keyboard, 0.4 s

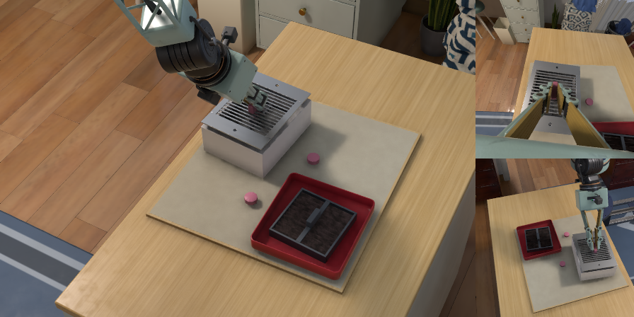R -14 1066 1183, 33 81 48, 82 0 -57, 13. Camera 2001, -3 73 69, 100 5 0

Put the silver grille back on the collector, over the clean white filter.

> f10 x13
